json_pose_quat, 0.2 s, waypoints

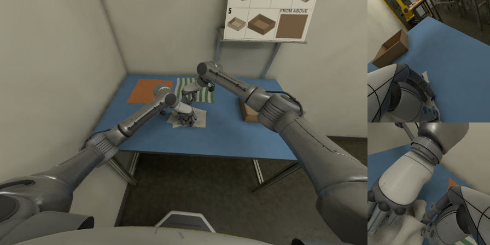R 721 28 874, -2 0 -100, 0 100 0, 0, tips 18 47 132, 27 59 136, 6 43 131, -11 51 132. L 623 41 818, 1 0 -100, -9 100 0, 24, tips 17 -40 136, 25 -81 135, 7 -80 136, -12 -53 132. Base. Head 5 50. Camera 133 8 1415, 64 6 -77, 9 -100 0
{"right": {"position": [0.721, 0.028, 0.874], "rotation": [0.010, 0.002, -1.000, 0.001], "gripper": 0.000, "thumb": [0.018, 0.047, 0.132], "index": [0.027, 0.059, 0.136], "middle": [0.006, 0.043, 0.131], "ring": [-0.011, 0.051, 0.132]}, "left": {"position": [0.623, 0.041, 0.818], "rotation": [0.005, -0.046, 0.999, 0.002], "gripper": 0.024, "thumb": [0.017, -0.040, 0.136], "index": [0.025, -0.081, 0.135], "middle": [0.007, -0.080, 0.136], "ring": [-0.012, -0.053, 0.132]}, "base": [0.000, 0.000, 0.000], "head": [0.086, 0.871]}

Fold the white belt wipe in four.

{"right": {"position": [0.722, 0.028, 0.874], "thumb": [0.022, 0.079, 0.115], "index": [0.020, 0.035, 0.125], "middle": [0.005, 0.040, 0.129], "ring": [-0.011, 0.052, 0.132]}, "left": {"position": [0.622, 0.040, 0.813], "rotation": [0.002, -0.046, 0.999, 0.001], "gripper": 0.000, "thumb": [0.022, -0.076, 0.118], "index": [0.023, -0.060, 0.131], "middle": [0.007, -0.068, 0.132], "ring": [-0.012, -0.074, 0.132]}, "base": [0.000, 0.000, -0.001]}
